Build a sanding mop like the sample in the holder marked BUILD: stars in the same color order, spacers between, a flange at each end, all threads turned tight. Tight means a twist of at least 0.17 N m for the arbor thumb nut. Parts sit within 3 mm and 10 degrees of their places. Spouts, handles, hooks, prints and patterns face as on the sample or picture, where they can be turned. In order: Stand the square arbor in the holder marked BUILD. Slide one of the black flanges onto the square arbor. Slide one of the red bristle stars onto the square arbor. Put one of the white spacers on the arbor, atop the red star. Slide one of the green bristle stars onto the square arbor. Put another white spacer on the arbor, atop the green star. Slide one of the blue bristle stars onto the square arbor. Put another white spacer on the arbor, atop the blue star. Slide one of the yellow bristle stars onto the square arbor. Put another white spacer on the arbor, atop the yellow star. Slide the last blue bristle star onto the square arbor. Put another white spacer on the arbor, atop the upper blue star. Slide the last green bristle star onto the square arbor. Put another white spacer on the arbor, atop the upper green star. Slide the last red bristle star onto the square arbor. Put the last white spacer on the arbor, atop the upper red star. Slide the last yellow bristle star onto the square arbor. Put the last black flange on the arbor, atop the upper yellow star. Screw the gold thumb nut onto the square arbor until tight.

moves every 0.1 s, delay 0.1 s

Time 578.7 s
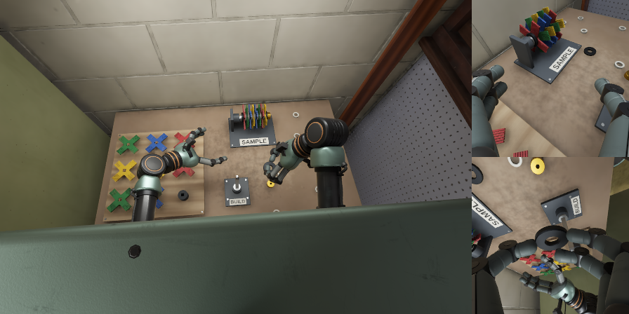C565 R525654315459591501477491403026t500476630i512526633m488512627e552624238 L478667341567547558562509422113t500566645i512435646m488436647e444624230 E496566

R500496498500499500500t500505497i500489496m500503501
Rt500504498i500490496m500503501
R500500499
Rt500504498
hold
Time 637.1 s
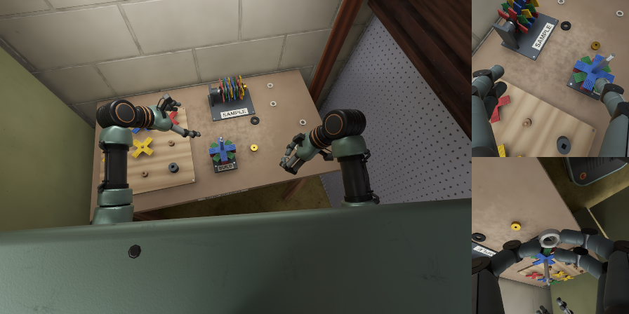C565 R539655323461592502471489405017t500481629i512518631m488511629e572623245 L456649355551573545560507420114t500566646i512435647m488435647e431622251 E496566

R504489498t500502499m500502501
Ri500496498
Rt500501499
Rm500501501
Rm500501501
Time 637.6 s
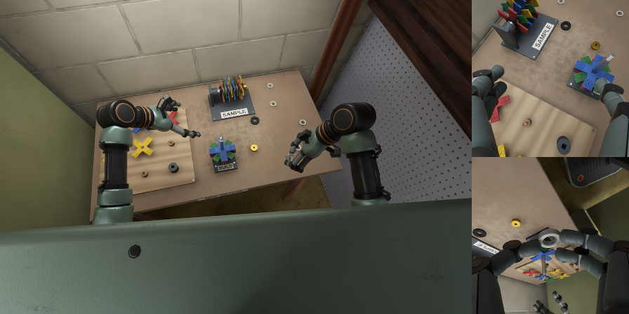C565 R541652322461592501473489404018t500481630i512518631m488512629e577622247 L456649355551573545560507420114t500566646i512435647m488435647e431622251 E496566

Rt500501500i500497499
B502503504
Rm500501500 B509511518
B517523536
B524534551
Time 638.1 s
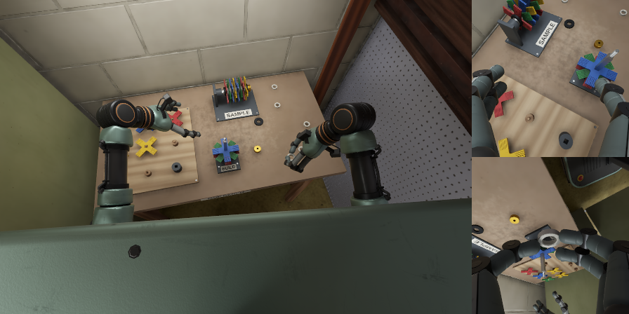C565 R540652323460592501473489404018t500480630i512517631m488513630e576622246 L455648356551573545560508420114t500566646i512435647m488435647e430623253 E496566

B528540559
Rt500502499 B529543562
B526538555
B520529544
Rm500499500 L505495494501499501500 B512517527
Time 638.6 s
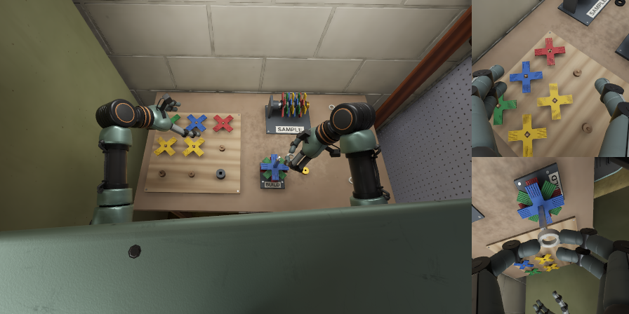C566 R542652321461592500473489404019t500480630i512517631m488514630e581622242 L457650355552573544560506420114t500566646i512435647m488435647e435622249 E496566

R507499495t500503499
hold
Rt500502499 L505498499
R500500501500500501500
R496499502
